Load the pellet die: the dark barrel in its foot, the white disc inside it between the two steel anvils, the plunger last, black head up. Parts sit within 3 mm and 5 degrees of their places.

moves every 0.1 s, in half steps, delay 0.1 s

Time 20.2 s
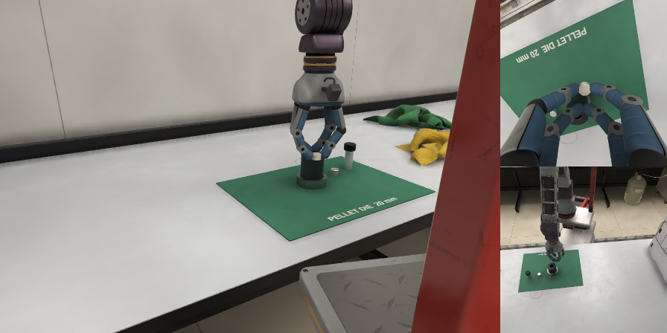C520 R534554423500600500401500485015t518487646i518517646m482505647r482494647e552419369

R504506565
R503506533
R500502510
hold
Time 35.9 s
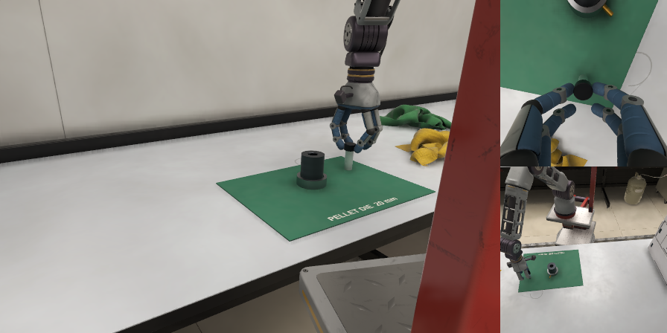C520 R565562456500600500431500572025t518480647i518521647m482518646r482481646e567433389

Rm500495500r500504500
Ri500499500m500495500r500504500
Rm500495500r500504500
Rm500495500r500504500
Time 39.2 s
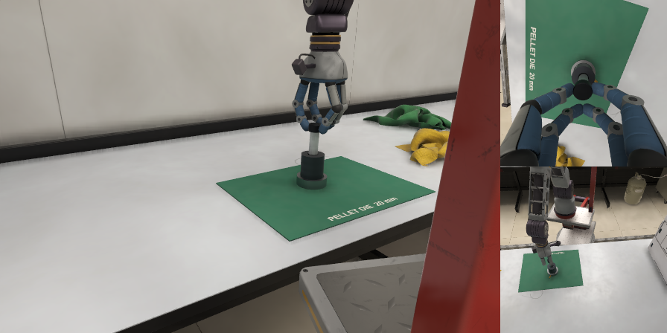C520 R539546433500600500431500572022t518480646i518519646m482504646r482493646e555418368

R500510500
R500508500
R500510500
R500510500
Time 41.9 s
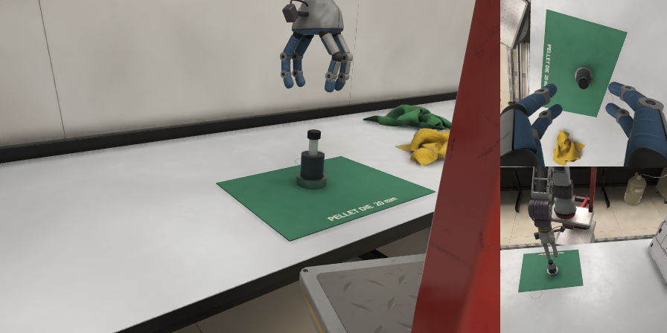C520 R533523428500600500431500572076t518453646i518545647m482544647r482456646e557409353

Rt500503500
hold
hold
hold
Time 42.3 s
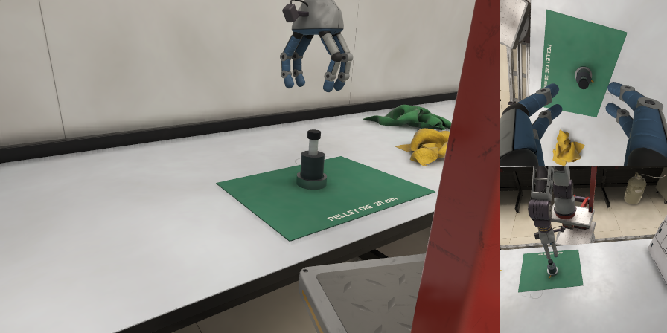C520 R533523428500600500431500572073t518456646i518544647m482544647r482456646e557409353

hold
hold
hold
hold
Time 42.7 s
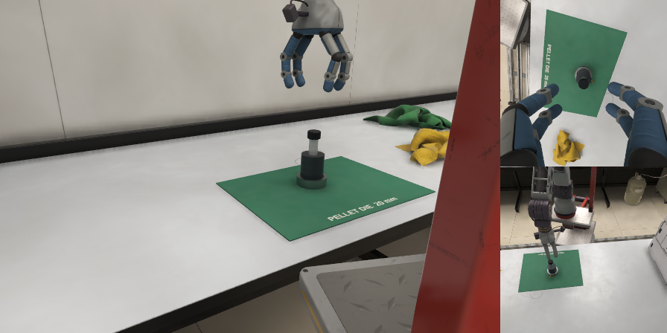C520 R533523428500600500431500572073t518456646i518544647m482544647r482456646e557409353

done
